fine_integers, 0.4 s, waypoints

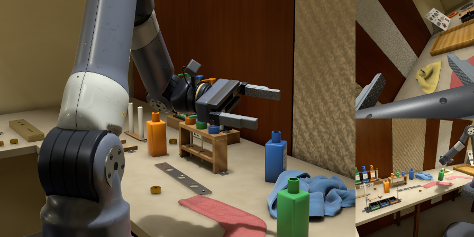R 451 -38 296, 33 -94 -7, -92 -30 -27, 110. Base. Camera -380 -752 549, 63 74 -24, 75 -66 -3
45126,-3764,29586,14044,-13197,15931,11000,0,0,0

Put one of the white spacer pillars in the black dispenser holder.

45156,-3615,29625,14035,-13194,15939,11000,735,6000,-197
